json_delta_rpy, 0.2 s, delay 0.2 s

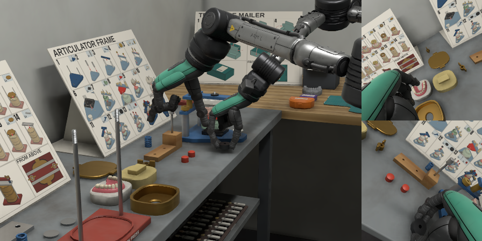R 542 -3 24, -1 0 -100, 100 -3 -1, 22, tips 15 28 124, 24 64 126, 6 65 125, -10 43 56, -22 42 51. L 539 306 168, 1 -14 -99, -100 -7 0, 69, tips 15 10 124, 15 -104 124, 6 -43 75, -10 -40 66, -22 -39 60. Base. Camera 94 1347 479, 37 -89 -27, -92 -38 -1

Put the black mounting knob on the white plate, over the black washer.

{"right": {"position": {"x": 6.9, "y": -10.8, "z": 32.1}, "grip": 0.07, "thumb": {"thumb_x": 0.3, "thumb_y": 1.6, "thumb_z": 0.0}}, "left": {"position": {"x": 11.0, "y": -24.0, "z": -3.8}, "rotation": {"roll": -6.7, "pitch": -1.5, "yaw": 4.4}}}
